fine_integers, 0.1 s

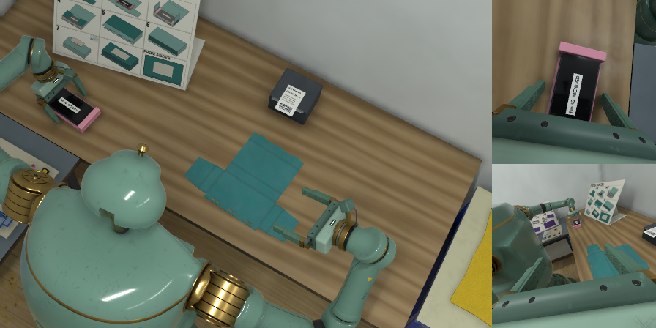R 361 -287 297, 10 95 -31, 98 -14 -11, 110. L 457 442 16, -6 -42 -90, -99 14 0, 105. Base. Camera -248 -385 1748, 41 15 -90, 46 -88 6
36143,-28720,29673,-15877,-12632,-10386,11000,45668,44187,1609,18267,-20974,4084,10500,0,0,0

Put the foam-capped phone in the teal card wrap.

37040,-29003,28305,-17241,-11977,-10169,11000,45707,44190,1760,18273,-20971,4087,7500,1,0,0
